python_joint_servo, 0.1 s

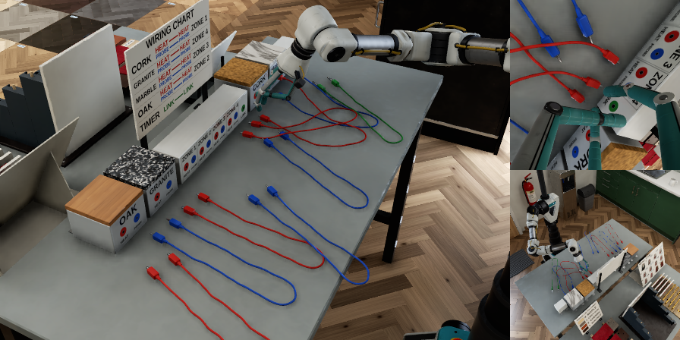R joints 66 42 -59 100 51 -86 48, 737 -236 72, 45 1 -89, 89 2 45, 39, tips 0 37 173, 17 10 199, -18 10 200. Torso joints 331. Base. Camera 284 1056 936, 27 -73 -62, -94 -35 0
arm.servo_j([1.147, 0.731, -1.037, 1.747, 0.897, -1.509, 0.829])
arm.gripper.move(0.039)
arm.move_thumb(0.000, 0.037, 0.173)
arm.move_index(0.017, 0.010, 0.199)
arm.move_middle(-0.018, 0.010, 0.200)
torso.move(0.331)
base.move(0.000, 0.000, 0.000)

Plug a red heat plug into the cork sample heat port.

arm.servo_j([1.144, 0.733, -1.037, 1.748, 0.896, -1.505, 0.829])
arm.move_thumb(0.000, 0.037, 0.172)
